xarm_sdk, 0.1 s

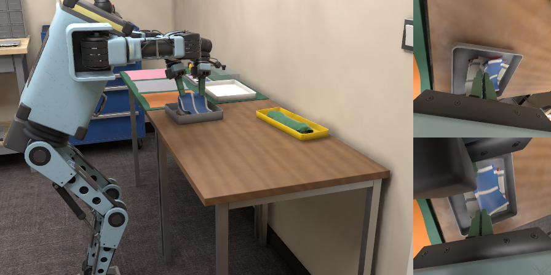R 427 57 874, 15 -34 -93, 5 -94 35, 2. L 515 63 865, -12 -35 -93, 5 -94 35, 4. Base. Camera -54 -1864 1381, 27 90 -34, 96 -30 -1
right.set_servo_cartesian([426.6, 57.4, 873.7, 159.4, -7.0, 5.9])
right.set_gripper_position(18)
left.set_servo_cartesian([514.7, 63.3, 864.5, 159.6, 7.3, 0.2])
left.set_gripper_position(32)
base.move(0.0, 0.0, 0.0)

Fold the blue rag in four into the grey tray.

right.set_servo_cartesian([426.4, 66.2, 864.1, 156.5, -6.9, 6.3])
right.set_gripper_position(14)
left.set_servo_cartesian([514.9, 71.7, 853.4, 156.7, 7.0, -0.1])
left.set_gripper_position(7)
base.move(0.0, -0.1, 0.0)
